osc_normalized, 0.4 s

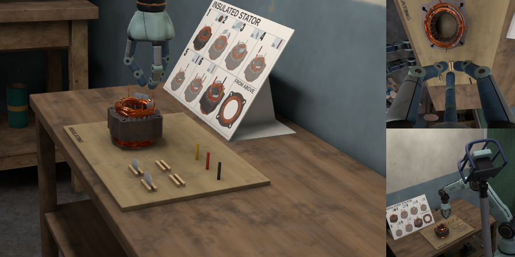R 469 277 976, 1 0 -100, 93 -37 1, 13, tips 0 -14 147, 13 7 147, -13 7 147. Base. Camera 269 -906 1349, 23 90 -37, 97 -22 5

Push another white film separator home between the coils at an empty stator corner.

[-0.139, -0.381, -0.262, -0.002, 0.005, 0.395, 0.82, 0.000, 0.000, 0.000, 0.000, 0.000, 0.000, 0.000, 0.000, 0.000, 0.000, 0.000, 0.000]
